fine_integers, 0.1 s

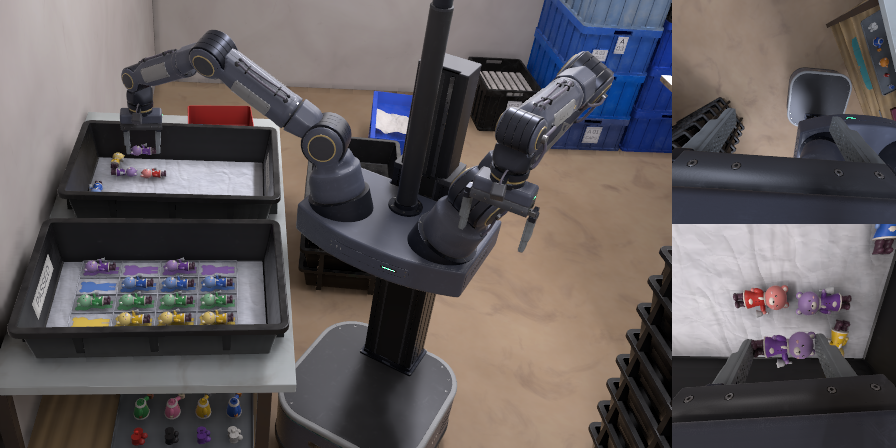R 110 -761 76, 0 0 -100, 66 -75 0, 70. L 300 300 376, 0 0 -100, 0 -100 0, 110. Base. Camera 1458 531 1184, -73 -35 -59, -50 86 9
10969,-76121,7572,29374,11047,-33,7023,30001,29971,37580,-31400,1,21,11000,0,0,0

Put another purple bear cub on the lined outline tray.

12796,-72831,12165,29411,11094,-31,6241,30015,29963,37569,-31415,0,13,11000,-21,3,1
